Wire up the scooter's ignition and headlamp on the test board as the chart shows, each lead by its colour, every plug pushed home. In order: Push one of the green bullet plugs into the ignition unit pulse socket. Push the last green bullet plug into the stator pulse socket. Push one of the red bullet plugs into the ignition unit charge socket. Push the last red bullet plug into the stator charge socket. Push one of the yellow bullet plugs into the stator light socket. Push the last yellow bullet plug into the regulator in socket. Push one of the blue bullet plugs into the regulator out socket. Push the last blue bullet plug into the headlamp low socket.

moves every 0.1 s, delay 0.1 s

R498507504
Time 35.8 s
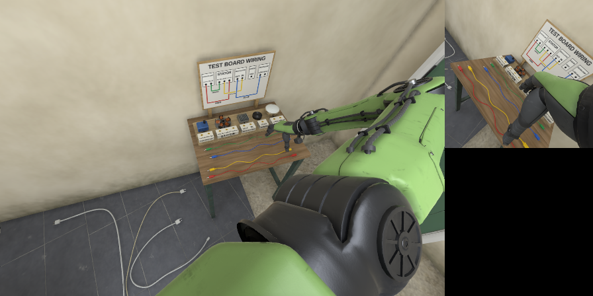C554 R561661375500600500437500578096t515488623i521606624m504606625r487607622e593560315

B500500498
B500500493
R499507505 B500500486
B500500478
R500507504 B500500471
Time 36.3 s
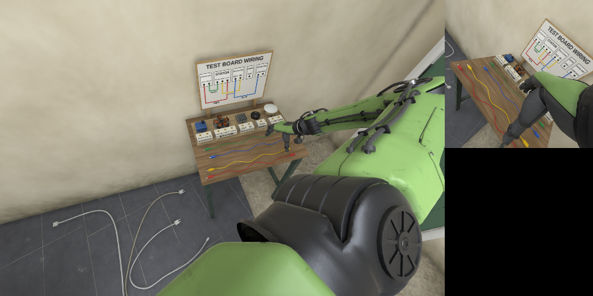C554 R561661375500600500437500578096t515488623i521606624m504606625r487607622e594560314

B500500464
B500500457
B500500451
R500507504 B500500445
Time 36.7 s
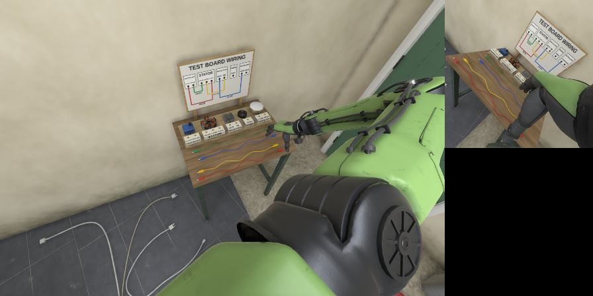C554 R561661375500600500437500578096t515488623i521606624m504606625r487607622e595560313

B500500439
B500500434
B500500430
B501500424
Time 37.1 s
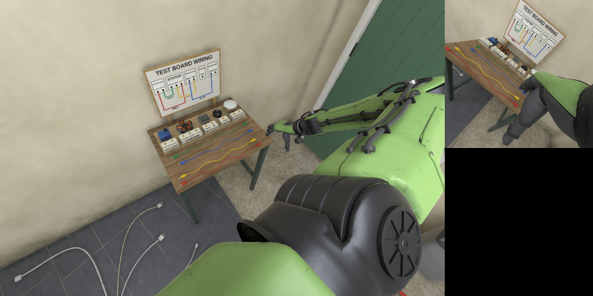C554 R559661377499600500437499578096t515488623i521606624m504606625r487607622e591559316

R487509507 B501500419
B501500417
B499500415
B499501412
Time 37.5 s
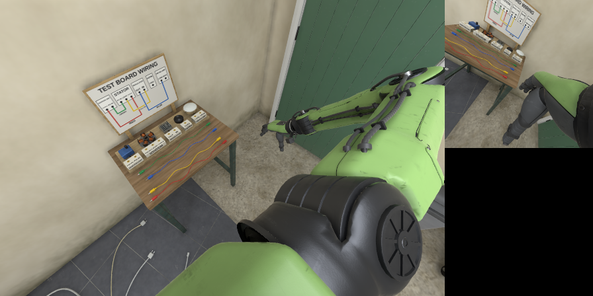C555 R539664371496600498436499577096t515488623i521606624m504606625r487607622e563554311

B499501411
B500501411
R476496490 B500501411
B500501411
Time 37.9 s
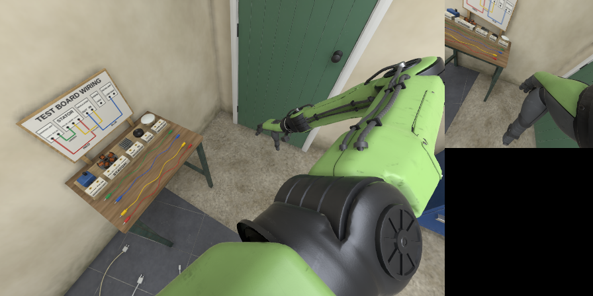C554 R540662373498600498435500576096t515488623i521606624m504606625r487607622e567553314

B500501411
B500501414
R495509509501503498500 B500501416
B500502418
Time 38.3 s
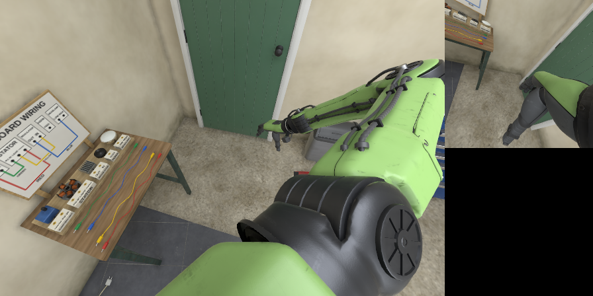C554 R541662372498600498435500576096t515488623i521606624m504606625r487607622e569554314

B500502422
B501502427
B502502433
R487505506 B503502436
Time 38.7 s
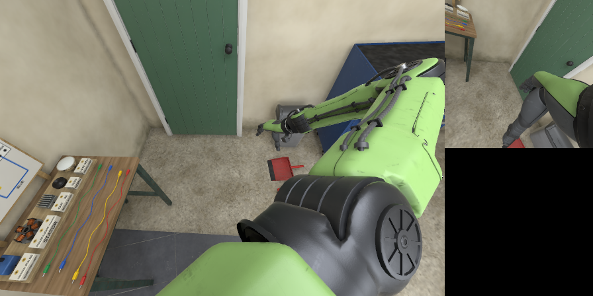C554 R542661373498600499436500576096t515488623i521606624m504606625r487607622e568554319

B504502439
B503502443
R512507509 B502502448
B501502454
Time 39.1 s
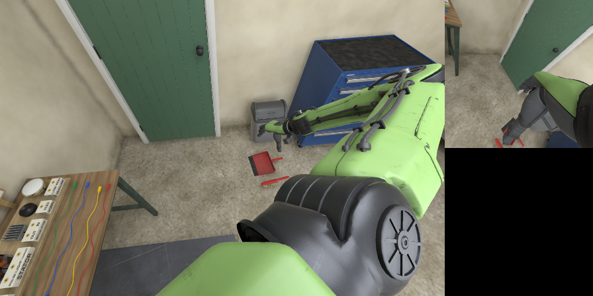C554 R553661374502600500437501578096t515488623i521606624m504606625r487607622e588557315

B500502463
B499502472
R510510507 B499502482
B499502490
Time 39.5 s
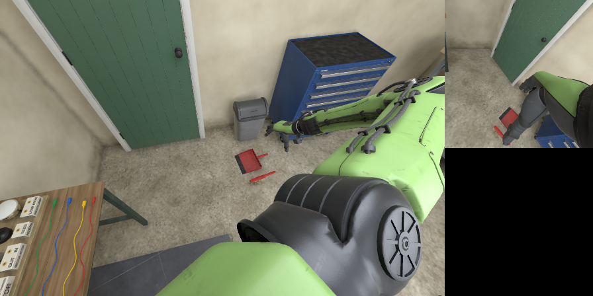C554 R561662375500600500437500578096t515488623i521606624m504606625r487607622e592560314

R493504504 B501502497
B508502500
B520502500
B534502494
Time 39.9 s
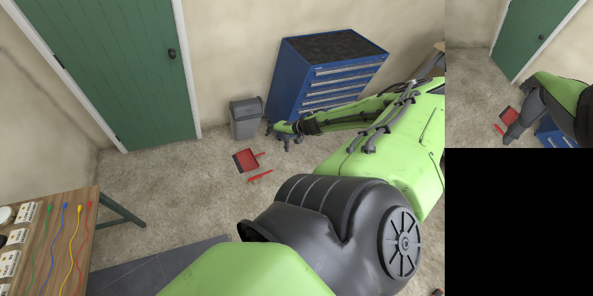C554 R560661375500600500437500578096t515488623i521606624m504606625r487607622e590560317

B547501487
B557500485
B564500488
B567500491
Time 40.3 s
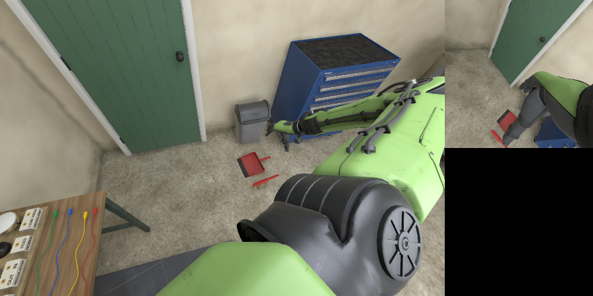C554 R561661375500600500437500578096t515488623i521606624m504606625r487607622e590560317

B566500493
B560499493
B551499493
B540499493
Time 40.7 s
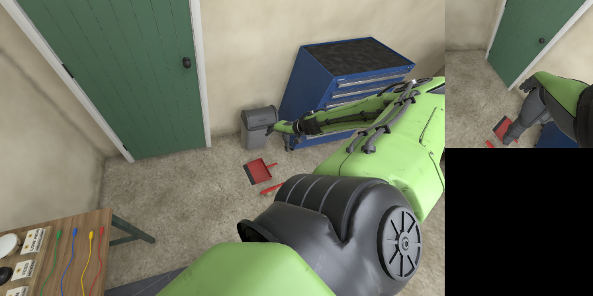C554 R561661375500600500437501578096t515488623i521606624m504606625r487607622e595559314

B526499494
B512499494
hold
hold
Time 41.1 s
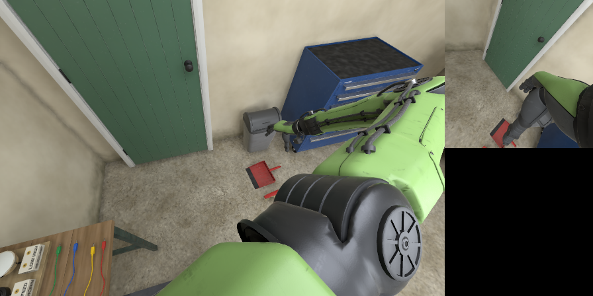C555 R559665371500600498437501578096t515488623i521606624m504606625r487607622e591559305

hold
hold
hold
hold
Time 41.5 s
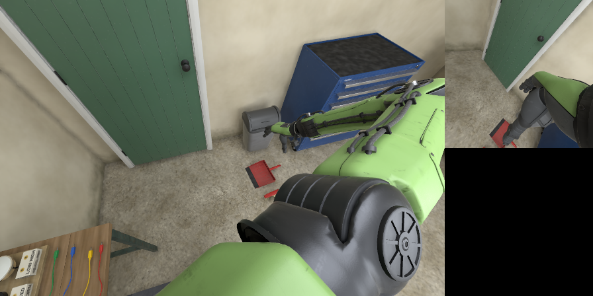C555 R557664372500600500437500578096t515488623i521606624m504606625r487607622e591560310

hold
hold
hold
hold
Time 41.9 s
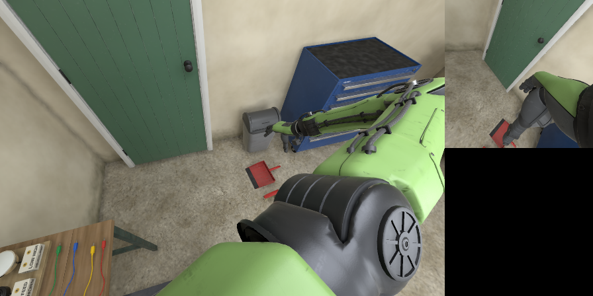C554 R559663373500600500437500578096t515488623i521606624m504606625r487607622e592560311

B499500501
B499500505
B499500512
R501496494 B499500519
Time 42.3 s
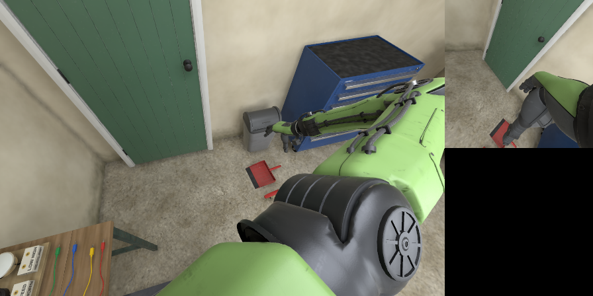C555 R559663373500600500437500578096t515488623i521606624m504606625r487607622e592560310

B499500527
R499498498 B500500534
B501500540
B501500546
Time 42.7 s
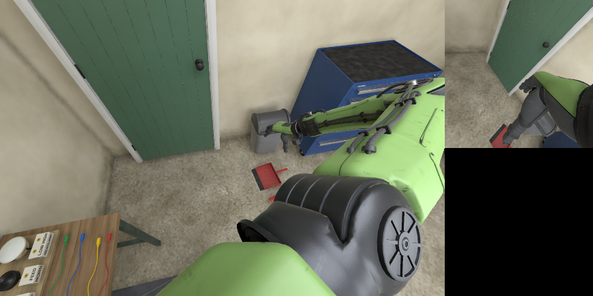C555 R558663373500600500437500578096t515488623i521606624m504606625r487607622e590559311

R499496494 B500500552
B499500558
B499500563
B499500568
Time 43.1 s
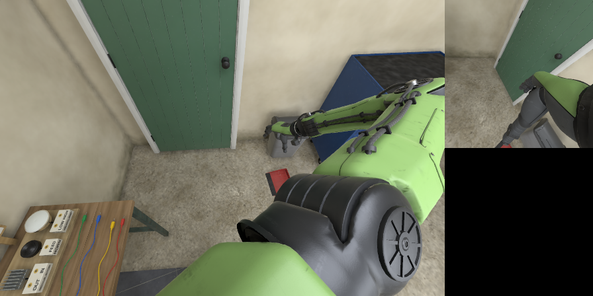C555 R557664372500600499437500578096t515488623i521606624m504606625r487607622e589559310

B500500573
R502497498 B500500577
B500500580
B500500583
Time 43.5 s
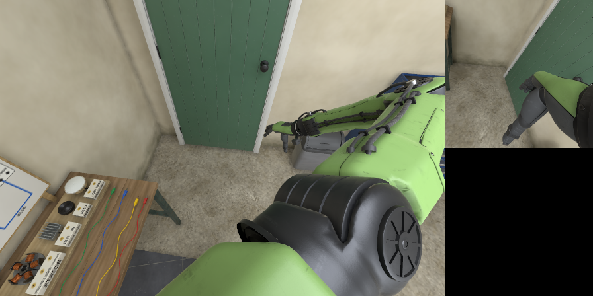C554 R560661375500600500437500578096t515488623i521606624m504606625r487607622e593559315

R501507506 B501500585
B501500587
B501500589
B501500590
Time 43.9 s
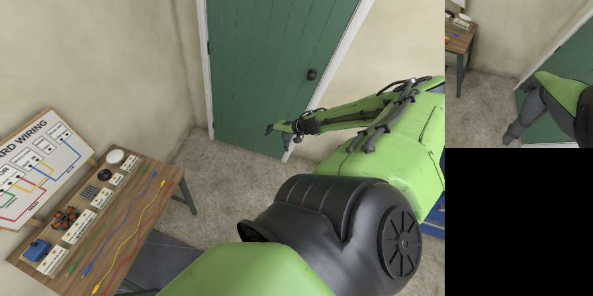C554 R560661375500600500437500578096t515488623i521606624m504606625r487607622e589559318

B500500590
B499500589
B499500588
B499500585
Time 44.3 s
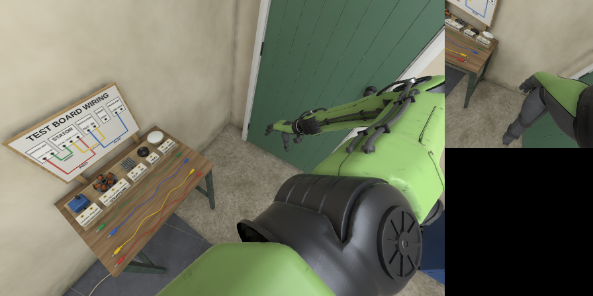C554 R560661375500600500437500578096t515488623i521606624m504606625r487607622e590559318

B499500584
B500500582
B500500580
B500499576
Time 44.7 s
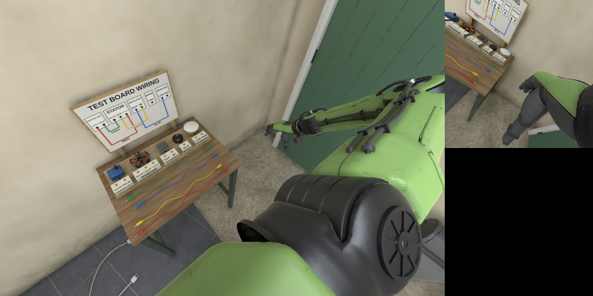C554 R560661375500600500437500578096t515488623i521606624m504606625r487607622e590559318

B500500573
B500500567
R499507504 B500500563
B500500558
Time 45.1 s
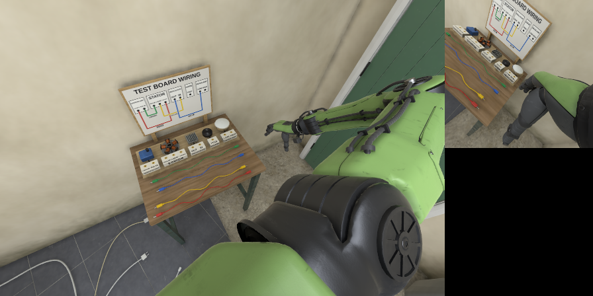C554 R560661375500600500437500578096t515488623i521606624m504606625r487607622e593559315

R499507504 B501500553
R499507504 B501500546
B501500540
R499507504 B500501533
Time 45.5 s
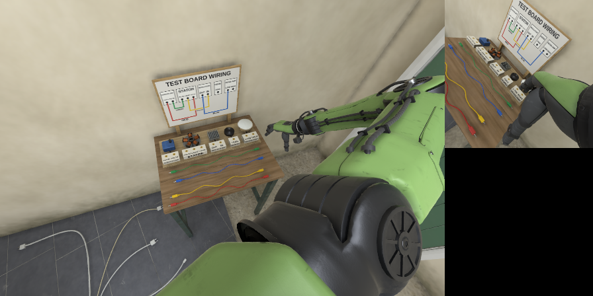C554 R560661375500600500437500578096t515488623i521606624m504606625r487607622e593559315

B500501526
B500501519
B500501511
R500508504 B500501505
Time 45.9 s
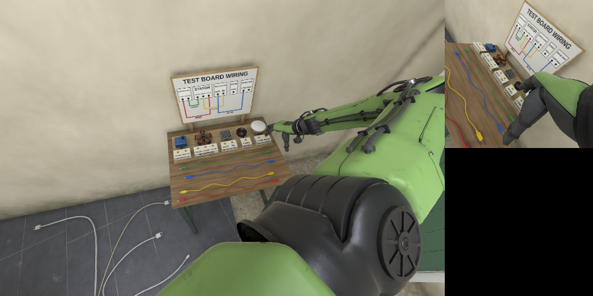C554 R560661375500600500437500578096t515488623i521606624m504606625r487607622e593559315

hold
hold
hold
R498507504m500499500 B500500500
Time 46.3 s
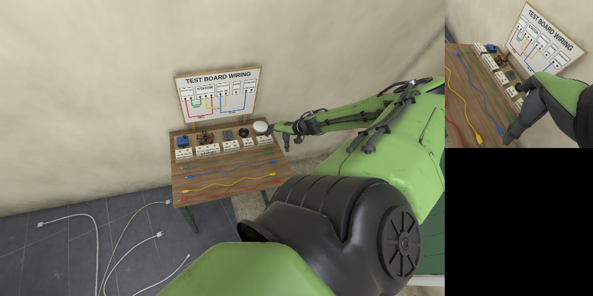C554 R561661375500600500437500578096t515488623i521606624m504606625r487607622e593560315

Ri498500500m500485500r500492501
Ri496500500m500453485r500462496
Ri495500500m501445465r502437471
Rm502457453r502446450
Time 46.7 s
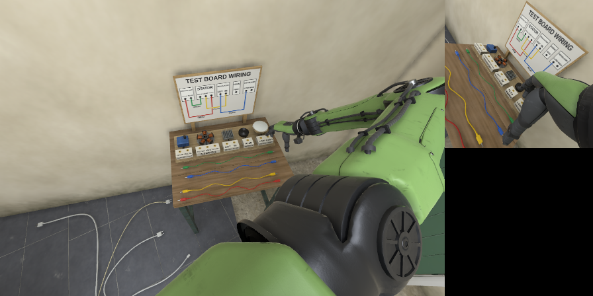C554 R561661375500600500437500578081t515488623i517606624m504562611r487568616e593560315

Ri498500500m502481464r503471453
Rr501495472
Rm501499494
Rm500500498r500501495
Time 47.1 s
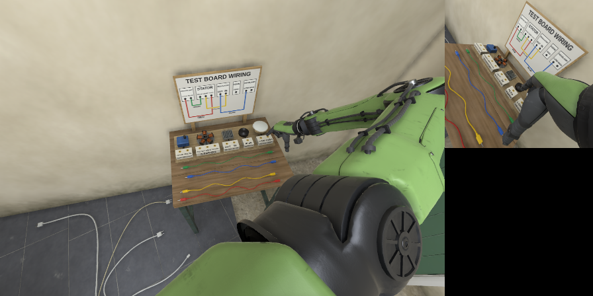C554 R561661375500600500437500578072t515488623i516605624m506543575r490540568e593560315

R491505504501500501500t500508501i500492501
R476502504502500502500t500512501i500489501r500500499
R460499503505503505500t500513501i500488501
R447496501508507509500t500512500i500487500
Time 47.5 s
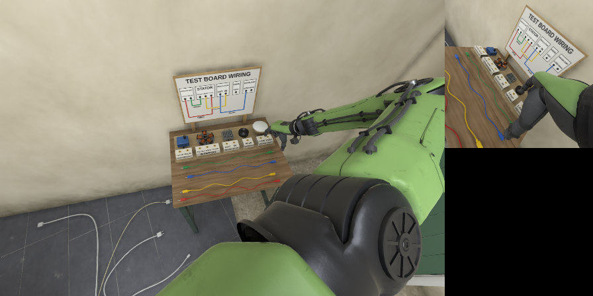C554 R550659375495600505440493579053t515500624i516593625m506544575r490540566e594560314

R441492499510510513500t500513500i500486500
R439490498512512515500t500513500i500487500
R439490498512514515500t500513500i500487500
R439490497511515513500t500511500i500489500
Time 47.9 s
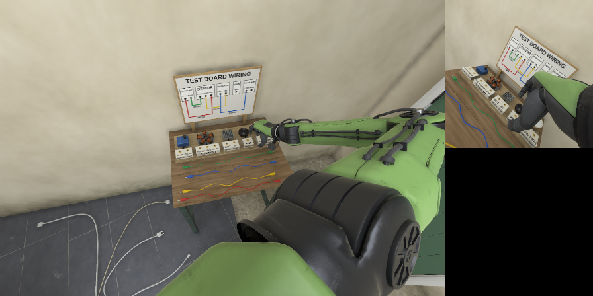C554 R529654374480596520455473585032t515514624i516578625m506544575r490540566e597579303

R442491497508515509500t500509500i500495500
R445492498505516505500t500498500
R449493499501515502500t500504499i500492499m500500499r500500499
R451492499496514500500t500501500i499498500m500500499r501500500
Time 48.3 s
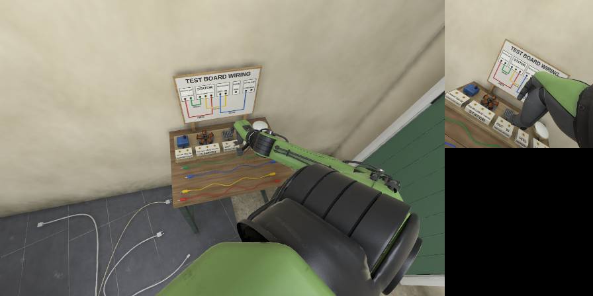C554 R506649374478592532478463590024t515519624i516572625m506544574r490540566e581612290

R450492499492512500500t500507499i500494499r500500499
R446491499488510501500t501517496i502486496m500500497r500500497
R441490499486507503500t500502500i500498500m500500501r499500500
R437489499485504505500t500497501i499505501r500500501
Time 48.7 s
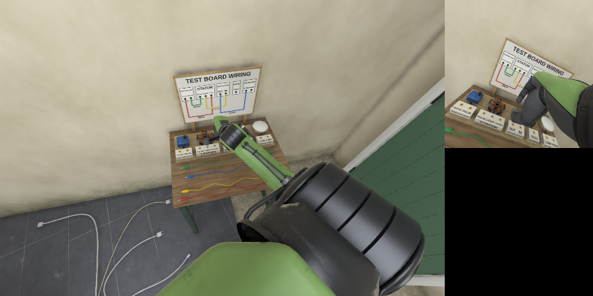C554 R485645374480596520492478597005t516532622i517560623m506543572r490540564e549628291

R439489499486502506500
R445489500488502507500
R453491500491501507500
R461493500493500505500t500499500
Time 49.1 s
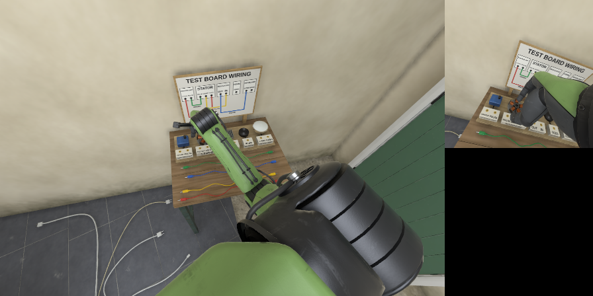C554 R461639373471596503496495600018t515524624i515570625m506543574r490540566e524629296

R469494500495499503500
R476496500497498502500
R485498499498499501500
R493500499
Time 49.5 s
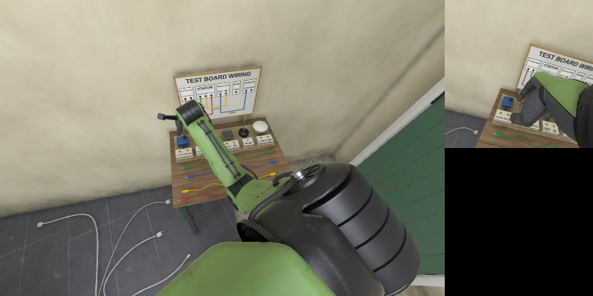C554 R453637373469595498494500600018t515523624i515570625m506543574r490540566e514626299

R498501499500500501500
hold
hold
R499502500
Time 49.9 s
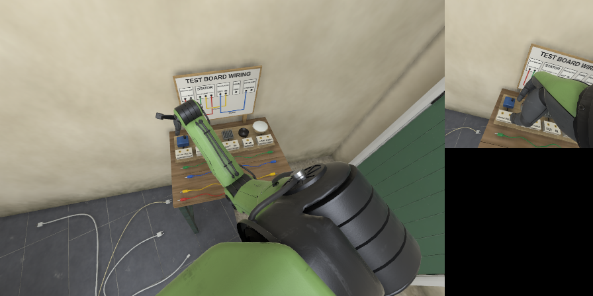C554 R452637373468595498494500600018t515523624i515570625m506543574r490540566e514626298

R499505500e497501504
R499510500e497506504
R500515500e497512504
R499518500e497516504
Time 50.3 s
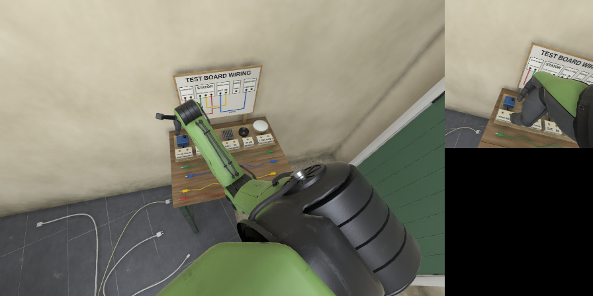C554 R452638373468595498494500600018t515523624i515570625m506543574r490540566e514626298

R499522500e497519504
R499526500e498521503
R499530500e499522501
R499529500e499521502
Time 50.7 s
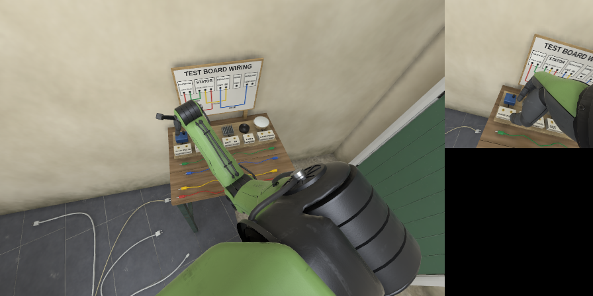C554 R452639373468595498494500600018t515523624i515570625m506543574r490540566e514627298

R499525500e498520502
R500521499e497519503
R500521499e497519503
R499523500e498520503
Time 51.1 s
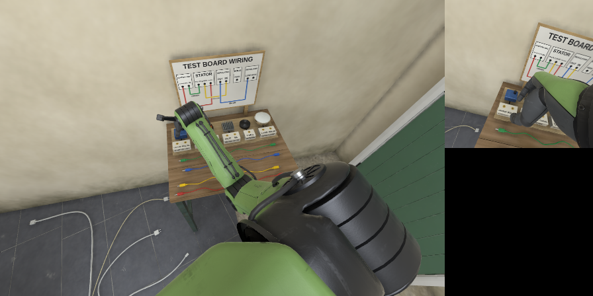C554 R452639373468595498494500600018t515523624i515570625m506543574r490540566e514627298

R499523500e497520504
R499523500e497520503
R499523500e497520503
R499524500e497520503
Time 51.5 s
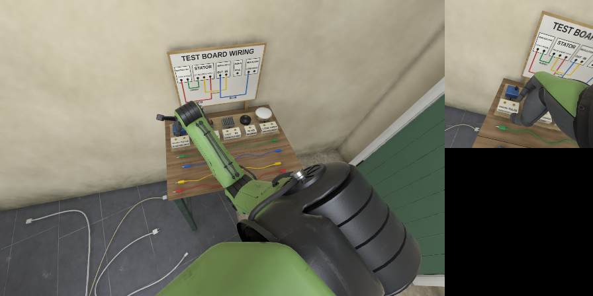C554 R452639373468595498494500600018t515523624i515570625m506543574r490540566e514627298

R499523499e497520503
R499523499e497520503
R499524500e498520503
R500523500e498520503
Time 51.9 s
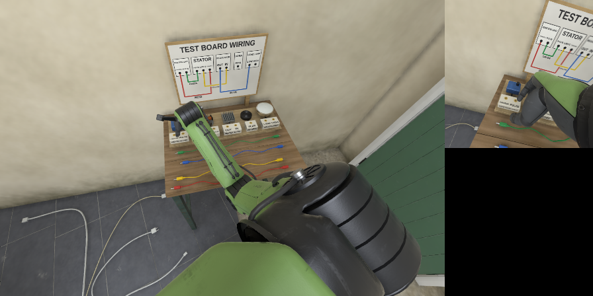C554 R452639373468595498494500600018t515523624i515570625m506543574r490540566e514627298

R500523500e498519503
R499522500e497519503
R499522500e497519504
R499522500e497519504
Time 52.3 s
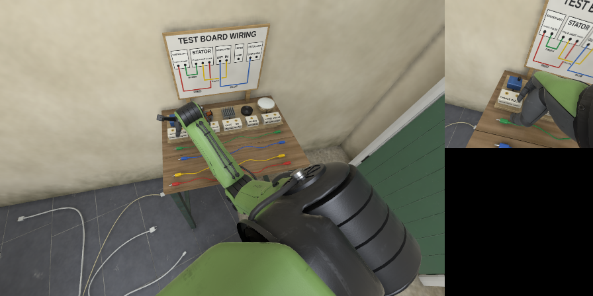C554 R452639373468595498494500600018t515523624i515570625m506543574r490540566e514627298

R499522500e497519503
R499522500e497519503
R499522499e497519503
R499522499e497519503
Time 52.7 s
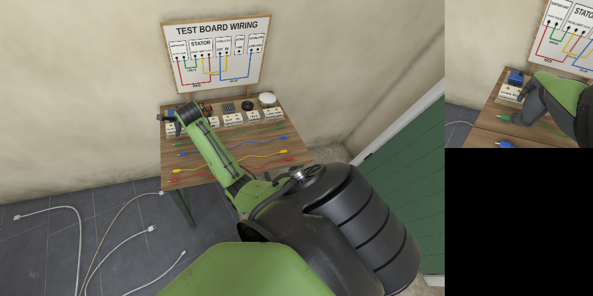C554 R452639373468595498494500600018t515523624i515570625m506543574r490540566e514627298

R499522500e497519503
R499522500e497519504
R500520500e497519504
R500516500e496518505
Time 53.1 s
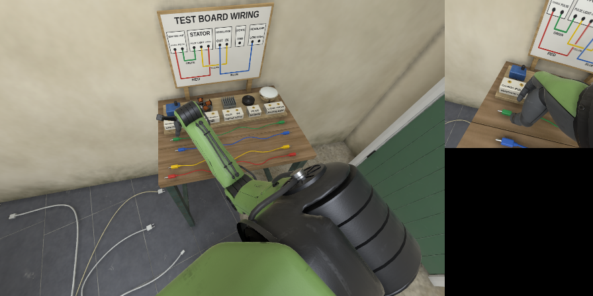C554 R452638373468595498494500600018t515523624i515570625m506543574r490540566e514626298

R499512500e496512505
R499507500e497505504
hold
hold
